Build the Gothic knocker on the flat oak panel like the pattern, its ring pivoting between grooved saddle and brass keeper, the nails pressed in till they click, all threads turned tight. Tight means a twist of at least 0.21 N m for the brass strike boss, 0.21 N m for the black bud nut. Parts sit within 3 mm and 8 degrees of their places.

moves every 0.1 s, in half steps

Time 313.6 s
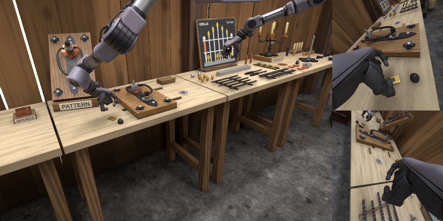C525 R598573585500600500401500512007t516531609i522561610m505544574r489540566l473537560e687488550 L429612492523597490464499407023t516479608i523426609m505456575r489460566l473462559e463521440

L499500502t500498500i500503500r500499500
L500506500t500502501i500500501r500500501
L499526502499498502500t500498499i500504499r500500499
L499548502t500502500i500499500r500501500
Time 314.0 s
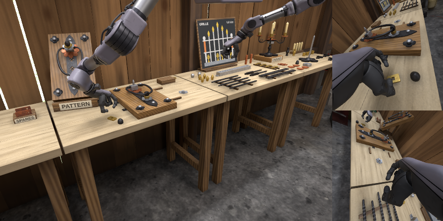C525 R598573585500600500401500512007t516531609i522561610m505544574r489540566l473537560e687488551 L429616492523597490464499407019t516477608i523430609m505456574r489460566l473462559e463523442

L501554503i500499500
L499550502
L498540499
L500530500t500498500i500502500r500499500
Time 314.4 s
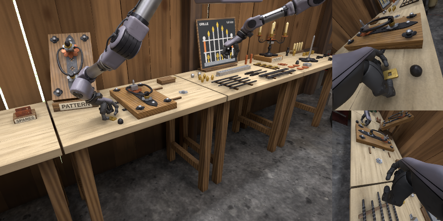C525 R598573585500600500401500512007t516531609i522561610m505544574r489540566l473537560e687488550 L429625493523597490464499407022t516479608i523428609m505456574r489461566l473462559e464528452

L500518500t500495500i500505500
hold
Li500505500
Li500505500
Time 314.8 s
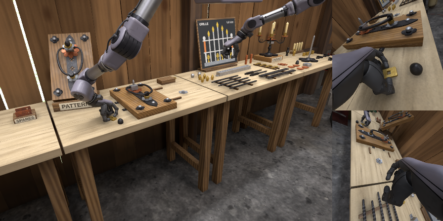C525 R598573585500600500401500512007t516531609i522561610m505544574r489540566l473537560e687488551 L429627493523597490464499407015t516475608i523434609m505456574r489460566l473462559e464529455

Lt500499500i500505500
Lt500498500i500505500
Lt500501500i500501500
Lt500497499i500503498r500500499
L500494500t501493497i500506496m500500497r500500497l500500497
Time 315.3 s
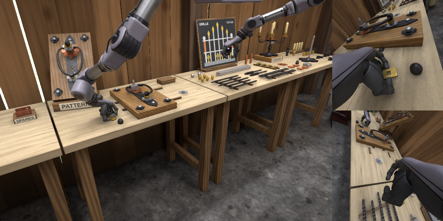C525 R598573585500600500401500512007t516531609i522561610m505544574r489540566l473537560e687488551 L429627493522597490464499407013t516475608i522437610m505456574r489460566l473462559e464529455

L500486500t501490497i499508496
L498478499m500500497r500500497
L500474500t501490497i499510496m500500497r500500497l500500498
L500468500m500500497l500500498
